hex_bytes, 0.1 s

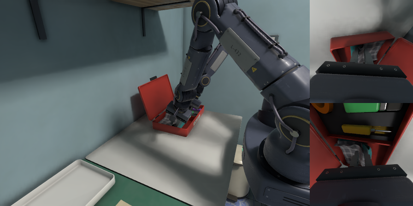R 131 408 842, -47 87 -13, 81 37 -46, 16. L 83 407 761, -14 87 47, -81 -38 45, 16. Base. Camera 451, -1 36 93, 100 4 0

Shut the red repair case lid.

8008047F780B80B7F7DB88007FB7F87F7801809D9F800800800
